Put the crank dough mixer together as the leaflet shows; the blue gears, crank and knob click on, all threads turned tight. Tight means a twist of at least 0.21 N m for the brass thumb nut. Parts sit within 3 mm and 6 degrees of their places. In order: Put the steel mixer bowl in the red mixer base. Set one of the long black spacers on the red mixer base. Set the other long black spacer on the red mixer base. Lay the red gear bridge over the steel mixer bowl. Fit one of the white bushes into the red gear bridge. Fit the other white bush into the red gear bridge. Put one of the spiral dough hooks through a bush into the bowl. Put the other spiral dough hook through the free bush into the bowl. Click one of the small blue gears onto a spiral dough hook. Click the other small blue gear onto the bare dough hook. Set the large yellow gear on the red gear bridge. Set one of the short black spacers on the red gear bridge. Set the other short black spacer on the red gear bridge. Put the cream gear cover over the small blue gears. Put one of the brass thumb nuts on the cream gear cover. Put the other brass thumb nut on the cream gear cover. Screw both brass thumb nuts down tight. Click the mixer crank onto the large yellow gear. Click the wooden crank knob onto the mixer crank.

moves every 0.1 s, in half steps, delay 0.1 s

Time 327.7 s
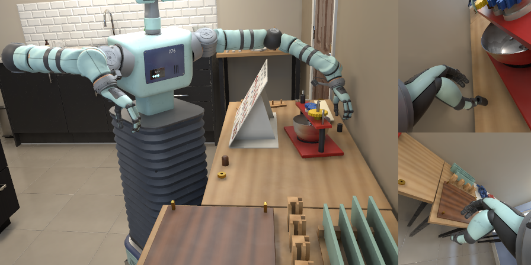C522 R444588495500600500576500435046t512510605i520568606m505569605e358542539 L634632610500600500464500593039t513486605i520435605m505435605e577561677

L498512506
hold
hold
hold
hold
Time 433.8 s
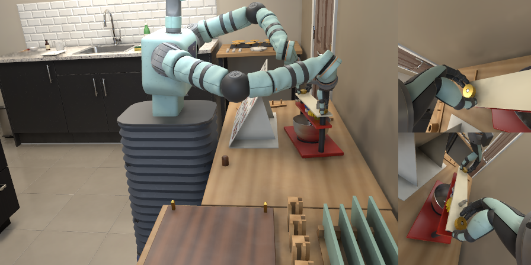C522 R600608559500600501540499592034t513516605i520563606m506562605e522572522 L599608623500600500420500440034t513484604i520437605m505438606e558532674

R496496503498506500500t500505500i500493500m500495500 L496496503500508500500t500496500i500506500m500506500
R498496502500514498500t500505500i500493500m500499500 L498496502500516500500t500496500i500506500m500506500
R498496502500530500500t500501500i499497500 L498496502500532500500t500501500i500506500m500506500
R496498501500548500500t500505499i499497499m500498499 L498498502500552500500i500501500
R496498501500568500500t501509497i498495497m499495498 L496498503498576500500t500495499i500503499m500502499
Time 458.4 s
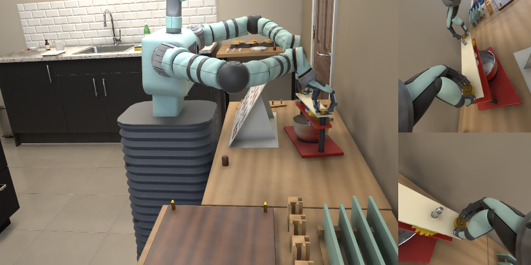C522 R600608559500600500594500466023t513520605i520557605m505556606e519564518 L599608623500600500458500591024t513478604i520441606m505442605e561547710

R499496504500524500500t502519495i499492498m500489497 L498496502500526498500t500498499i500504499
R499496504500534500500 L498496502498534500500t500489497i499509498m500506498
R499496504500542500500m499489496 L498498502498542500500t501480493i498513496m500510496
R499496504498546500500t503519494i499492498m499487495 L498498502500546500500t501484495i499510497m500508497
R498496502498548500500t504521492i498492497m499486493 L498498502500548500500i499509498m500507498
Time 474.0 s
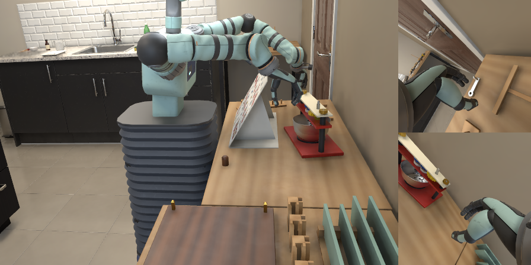C522 R560588527500600500600500504039t512513604i520565605m505566605e466538502 L620628709499600500452500412041t513487604i520435605m505434605e554547726

L509514535502466500500
L509514535502466500500
L509514533500468498500
L506514527500472498500
L502516522500480500500
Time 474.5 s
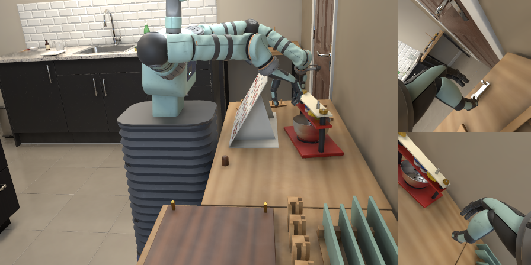C522 R560588527500600500600500504039t512513604i520565605m505566605e466538502 L623633719500600500483500402041t513487604i520435605m505434605e557553722

L500518512500490500500
L499520506
hold
L498502502
hold
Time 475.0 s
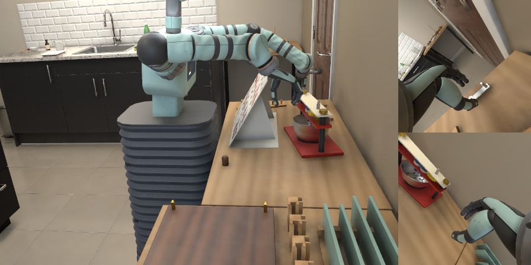C522 R560588527500600500600500504039t512513604i520565605m505566605e466538502 L624638721500600500489500401041t513487604i520435605m505434605e559558719

hold
L496514503t500497500i500502500m500502500
L496530503500502500500t500495500i500505500m500504500
L498536502500504500500
L496536503t500495500i500504500m500504500
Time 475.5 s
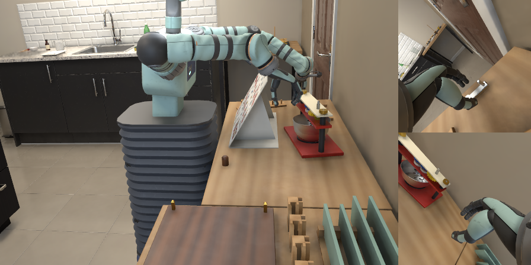C522 R560588527500600500600500504039t512513604i520565605m505566605e466538502 L624643721499600500488500401035t513484604i520437605m505436605e559561718

L496526503t500496500i500504500m500504500
L498514500t500496500i500504500
Lt500496500i500504500m500504500
Lt500496500i500504500m500504501
Lt500496500i500504500m500504501
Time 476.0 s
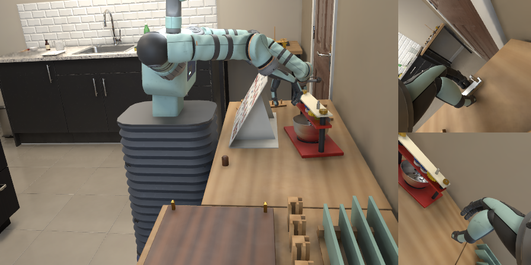C522 R560588527500600500600500504039t512513604i520565605m505566605e466538502 L624648721499600500488500401024t513479605i520443605m505441605e559566717

Lt500496500i500504500m500504500
Lt500496500i500504500m500505500
Lt500496500i500504500m500506500
Lt499496500i500504500
Lt499495500i500505500m500505500
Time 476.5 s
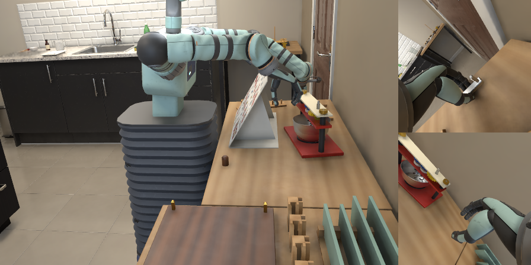C522 R560588527500600500600500504039t512513604i520565605m505566605e466538502 L624648721499600500488500401013t513474605i520449605m505448606e559566717

Lt500499500i500501500m500501500
Lt501493498i500502499m500503498
Lt502486495i499505498m500506497
Lt502482493i499507497m500508496
L496492501t502484494
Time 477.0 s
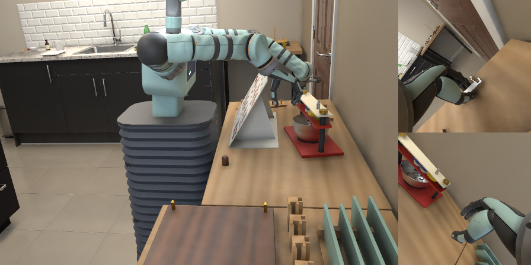C522 R560588527500600500600500504039t512513604i520565605m505566605e466538502 L624648721499600500488500401010t513472605i520450605m506450605e559566717

L496486501t502484494i498509497m499509496
L498472500
L499460494500502500500
L497442476500510500500
L499428455500520500500e500446502
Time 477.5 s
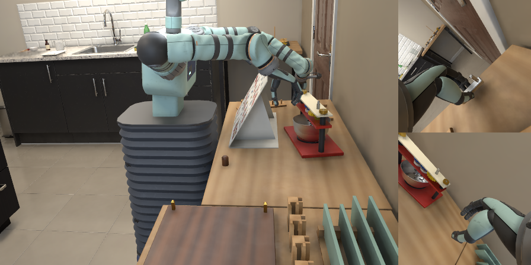C522 R560588527500600500600500504039t512513604i520565605m505566605e466538502 L623643721499600500487500401009t513471604i519450605m505450605e559562718

L499428435500528500500
L498432421500532500500
L497434417500534500500
L498434419500534500500
L500434418500536500500
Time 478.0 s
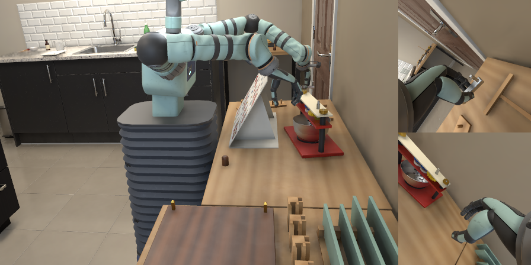C522 R560588527500600500600500504039t512513604i520565605m505566605e466538502 L624623700500600500459500409009t513471604i519450605m505450605e558548718

L499434416498536500500
L497436417498534502500
L498436419500534502500
L497436417500536500500
L500434418498536500500
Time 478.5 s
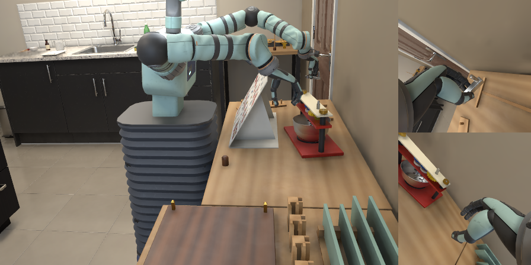C522 R560588527500600500600500504039t512513604i520565605m505566605e466538502 L624606677500600501431500428009t513471604i519450605m505450605e559539713

L498436421498534500500
L497440425500532500500
L499448437500528498500
L500458451498522498500
L499470465498516500500
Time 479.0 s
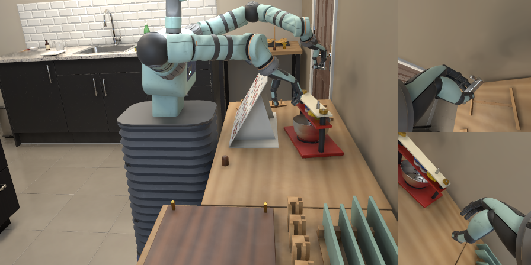C522 R560588526500600500600500504039t512513604i520565605m505566605e466538502 L624590656500600501412500452009t513471604i519450605m505450605e559533705

L498480480500510500500
L496488493t500484495i499509497
hold
hold
L498498502
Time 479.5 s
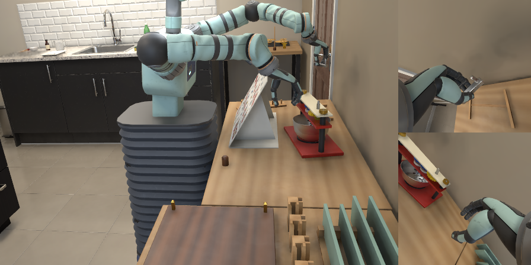C522 R560588527500600500600500504039t512513604i520565605m505566605e466538502 L624587652500600501409500457009t513472605i520450605m505450605e559532703

hold
B498493500
B495482500
B492469501
B490458501
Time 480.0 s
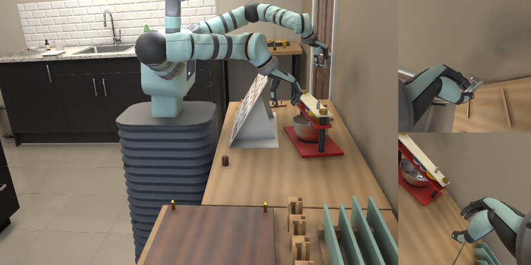C522 R559588524500600499600500504039t512513604i520565605m505566605e465538499 L623588649500600500410499457009t513472605i520450605m505450605e558532699

B487449501
B485443501
B485440502
Lt502483494 B485441502
B486444501
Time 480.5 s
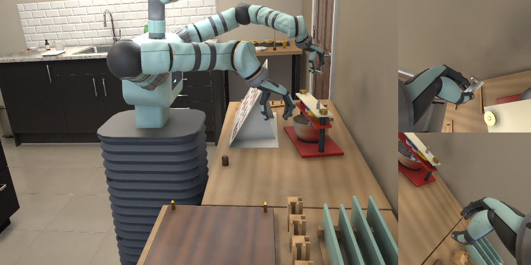C522 R546588494500600500600500505039t512513604i520565605m505566605e454537472 L609587619500600501410500457009t513472605i520450605m505450605e546532673

B487450501
B489459501
B492469501
B496481500
hold
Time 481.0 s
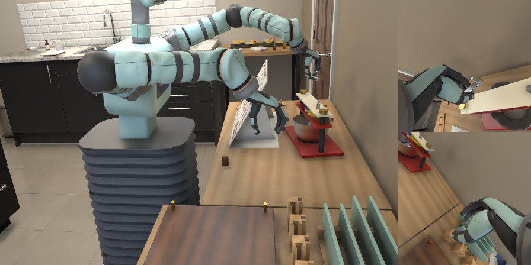C522 R537588472501600500600499505039t512513604i520565605m505566605e445538448 L600587598500600501410500456009t513472605i520450605m505450605e535532650

hold
hold
hold
L493492493
Le498492492
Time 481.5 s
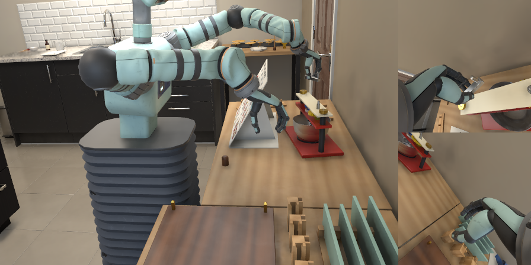C522 R538588473500600500600500505039t512513604i520565605m505566605e444538447 L600588599500600500410500456009t513472605i520450605m505450605e535532648

hold
hold
hold
hold
L496498491500504500500
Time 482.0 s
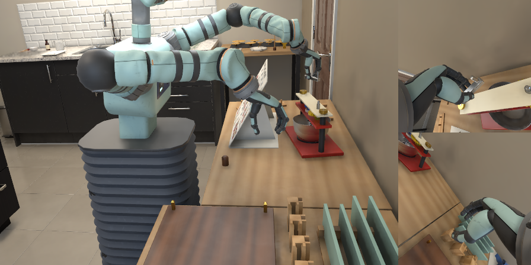C522 R537588472500600500600500505039t512513604i520565605m505566605e444538447 L600587598500600500410500457009t513472605i520450605m505450605e534531648

L497498474500510500500
L497498456500518500500
L497500442500524500500
L497502433498528498500
L498502429498532498500
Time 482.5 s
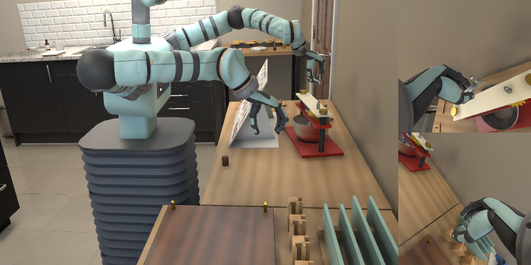C522 R537588472500600500600500505039t512513604i520565605m505566605e444538447 L600588586500600501404500471009t513472605i520450605m505450605e536533643

L497502431498530500500
L496502438498528500500
L498506449500522498500
L497512464500516498500
L496514480
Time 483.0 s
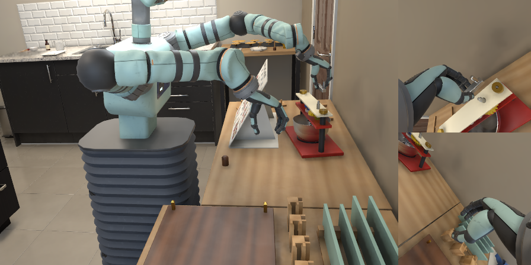C522 R537588472500600500600500505039t512513604i520565605m505566605e444538447 L600590569500600501400500495009t513472605i520450605m505450605e537538633

L498514492498502500500
L498508500t503483494m499508497
hold
hold
hold
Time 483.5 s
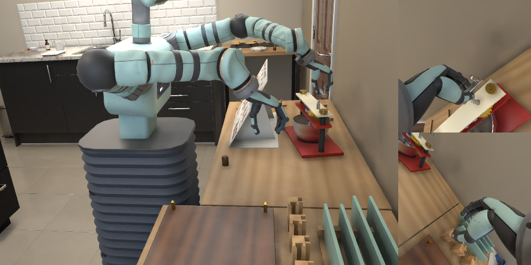C522 R537588472500600500600500505039t512513604i520565605m505566605e444538447 L600593567500600500400500498009t514472605i520450605m505451605e538540631

hold
hold
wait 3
L499510504
L499524504498502500500
L497530505
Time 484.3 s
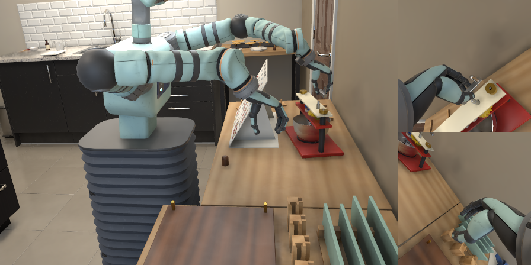C522 R537588472500600500600500505039t512513604i520565605m505566605e444538447 L600594567500600500400500498009t514472605i520450605m504451605e538541631

L497528505
L498520502t501483493m500507497
L496512501
L496508503
L498506502
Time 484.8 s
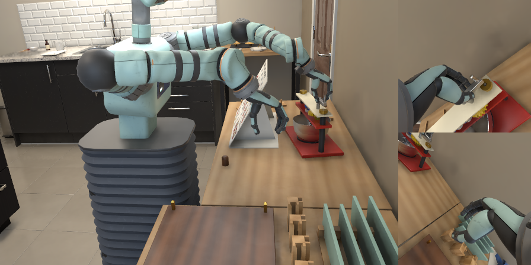C522 R537588472500600500600500505039t512513604i520565605m505566605e444538447 L600601567499600499400499498009t514472604i520450605m505451606e539545632

L498506502
L496506503
L496504503
hold
hold
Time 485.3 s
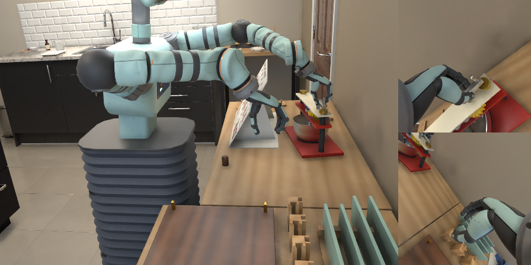C522 R537588472500600500600500505039t512513604i520565605m505566605e444538447 L600603567500600499400500498009t513472604i520450605m505451605e539546631

hold
Lt500484494m500507497
L498498502
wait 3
L498496502
hold
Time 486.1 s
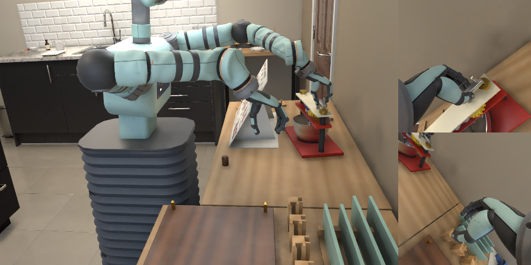C522 R537588472500600500600500505039t512513604i520565605m505566605e444538447 L600603567500600499400500498009t513472604i520450605m505451605e539546631

hold
hold
L496498503t500488497i499507498m500505498
L497500505t500497499i500502499m500501499
Lt500501500i500499500m500499500
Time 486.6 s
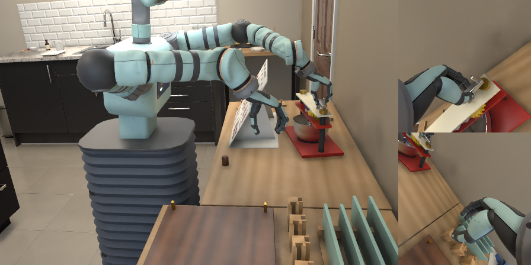C522 R537588472500600500600500505039t512513604i520565605m505566605e444538447 L600603567500600499400500498010t513472605i520450605m505450605e539546631

Li500498500m500498500
Lt500501500i500498500m500498500
Lt500502500i500497500m500497500
Lt500505500i500495500m500495500
hold
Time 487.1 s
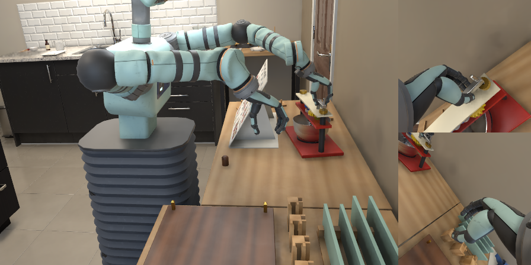C522 R537588472500600500600500505039t512513604i520565605m505566605e444538447 L600604567499600499400499498015t513475605i520447605m505447605e539546631

Lt500503500
hold
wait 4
L496494503
L496484503
L495474505502500500500
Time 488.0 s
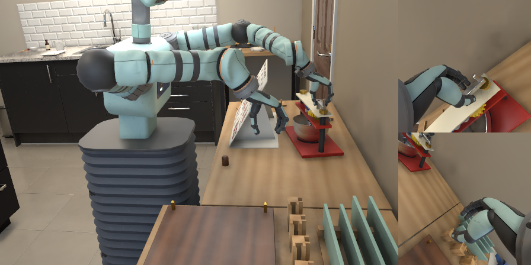C522 R537588472500600500600500505039t512513604i520565605m505566605e444538447 L600603567499600499400499498023t513478605i520443605m505444606e539546631

L485476519
L476486531
L477498529
L486506521
L494510511
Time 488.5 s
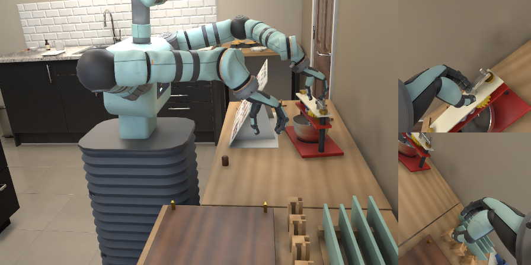C522 R537588472500600500600500505039t512513604i520565605m505566605e444538447 L596600572500600500400500499023t513478605i520443605m505444606e538542637

L496514503500500500500
L496520501
L496526503
L496532503
L496534503
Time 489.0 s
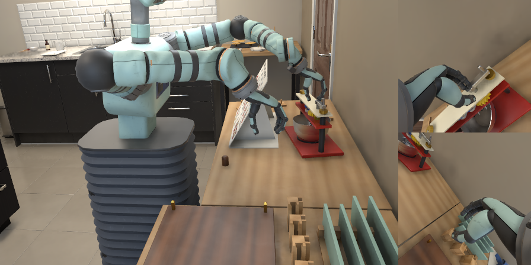C522 R537588472500600500600500505039t512513604i520565605m505566605e444538447 L596601573502600500400502498023t513478605i520443605m505443605e538543639

hold
L496534501m501500501
hold
hold
L496526503t500504500i500495502m501495502
L496520501t500509500i500488502m501488502
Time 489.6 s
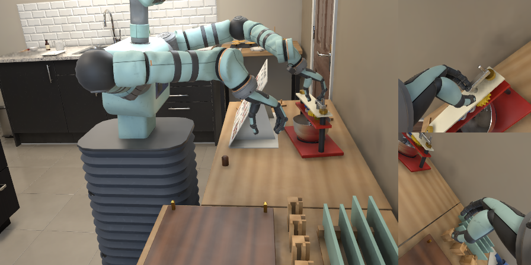C522 R537588472500600500600500505039t512513604i520565605m505566605e445538446 L596601573503600499400503498023t513478605i520444605m505444604e539543639

L496510501t500509500i500486501m501486501
L498500502i500485501m500485501
L500484502i500488500m500489501
L498464502
L486438501500502500500i500502500m500501500
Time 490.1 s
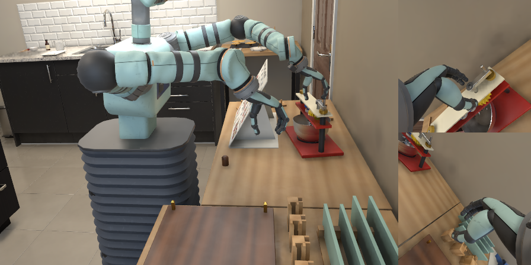C522 R538588472500600500600500505039t512513604i520565605m505566605e444538447 L596599573500600500400500498047t513487605i520428606m506428606e538542639

L469428498500506500500i500506500m500506500
L449458491500518500500
L434500486500530500500m500504499
L428524485500536502500e499504525
L428528485500536502500
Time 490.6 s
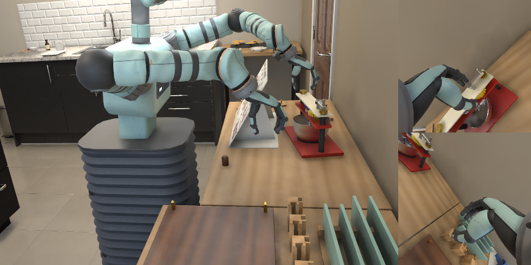C522 R537588472500600500600500505039t512513604i520565605m505566605e444538447 L584590570501600500401501515043t513488605i520433606m506433605e537536644

L428528485500536502500
L426528484498536502500
L424528484498536502500
L426528486500536500500
L428532485500536500500
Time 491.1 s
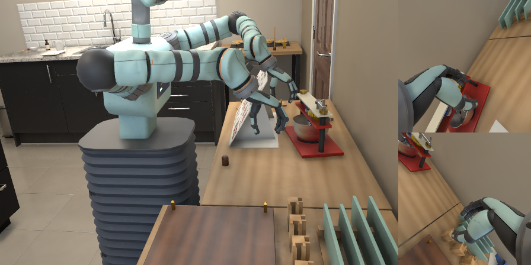C522 R537588472500600500600500505039t512513604i520565605m505566605e444538447 L564598565501600500412501548043t513488605i520433606m506433605e536539649

L430534485500536502500
L430536485500536502500
L428538485498536502500
L430540485498536502500
L430540487500536500500
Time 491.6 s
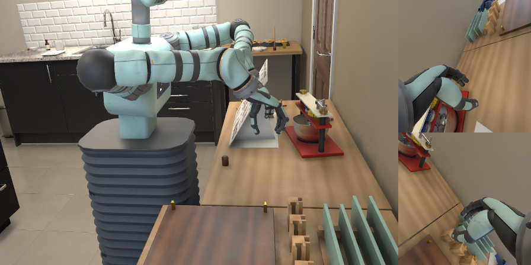C522 R537588472500600500600500505039t512513604i520565605m505566605e444538447 L545609560500600500434500575043t513488605i520433606m506433605e538547650

L430542487500536500500
L432542487500536502500
L432542485500536502500
L434542484498536500500
L434542486498536500500e502536477
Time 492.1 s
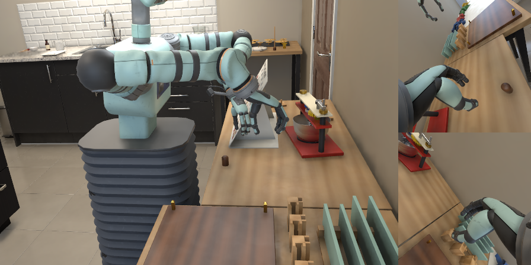C522 R537588472500600500600500505039t512513604i520565605m505566605e444538447 L526621556500600500463500593043t513488605i520433606m506433605e539557647

L437540488500532500500
L447538492500526500500
L460534494500522502500
L477528496
L490522500498504500500
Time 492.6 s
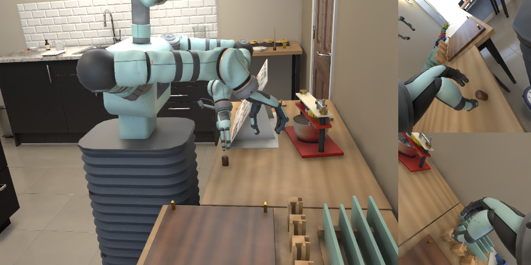C522 R537588472500600500600500505039t512513604i520565605m505566605e444538447 L512632553500600500488500599043t513488605i520433606m506433605e539566641

L496512503
hold
hold
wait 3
L500498502
hold
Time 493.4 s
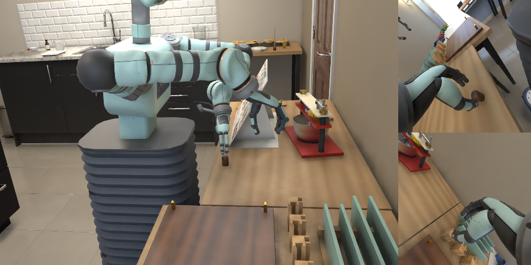C522 R537588472500600500600500505039t512513604i520565605m505566605e444538447 L512635552500600499489501599043t513488605i520433606m506433605e539570641

hold
L498496502
hold
L498500502t500498500i500503500m500502501
L500516502t500496500i500506500m500504501
L502530502t500496500m500505500
L500538502t500496500i500507500m500506500
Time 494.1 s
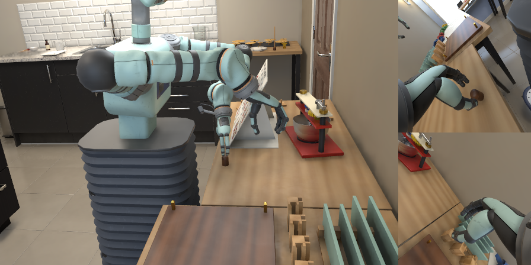C522 R537588472500600500600500505039t512513604i520565605m505566605e444538447 L512637552500600500489500599038t513486605i520436606m506435606e538571641

L500538502t500496500i500507500m500506500
L500526500t500496500i500507500m500505500
L498512500t500496500i500507500m500506500
L498504502t500495500i500507500m500506500
Lt500495500i500507500m500506500
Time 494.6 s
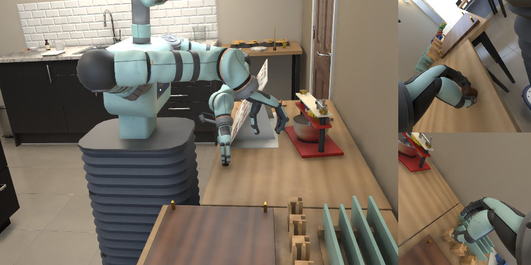C522 R537588472500600500600500505039t512513604i520565605m505566605e444538447 L513645552500600500489500599023t513481605i520446606m506444606e537578641

Lt500495500i500507500m500506500
Lt499500500i500506500
Lt500495499i499503499m499502499
L498494502t501490498i499504498m499503498
L498480502t502486496i499504497m499504497
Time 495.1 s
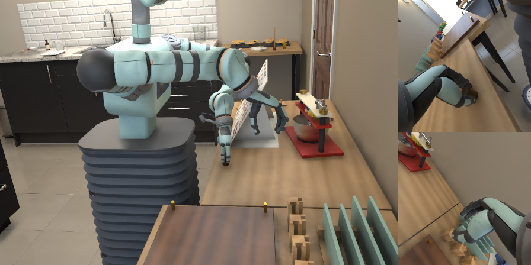C522 R537588472500600500600500505039t512513604i520565605m505566605e444538447 L513645552500600500489500599017t512480605i520452606m505448606e537578641

L502464502
L519444504500496500500t501487497i499507498m500507498
L540428505500492500500i498508498
L558424507500488500500
L569426507500486500500
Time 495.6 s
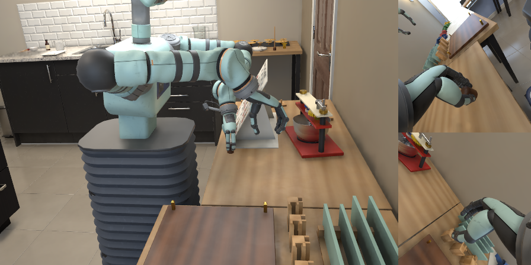C522 R537588472500600500600500505039t512513604i520565605m505566605e444538447 L519632553500600499485500599015t513477605i521452606m505448606e539568642

L573428508500486500500e500422512
L575428508500484500500e496426513
L573428508500484500500
L575430508500486500500
L577434507500486498500
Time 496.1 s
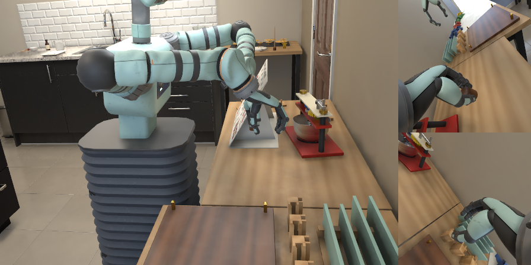C522 R537588472500600500600500505039t512513604i520565605m505566605e444538447 L540613555500600500471500596015t513478605i520452606m505449606e538548647

L579436509500484498500
L581440509500484500500
L585444508500486500500
L587448509502486498500
L590454511502484498500
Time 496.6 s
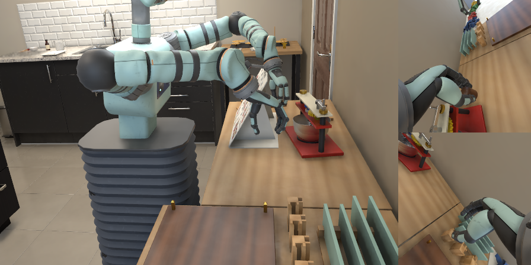C522 R537588472500600500600500505039t512513604i520565605m505566605e444538447 L564596556500600500458500591015t513478605i520452606m505449606e537539648

L592458511500484498500
L593462508500484498500
L591466509500486498500
L585468510500486498500
L573478508500488498500
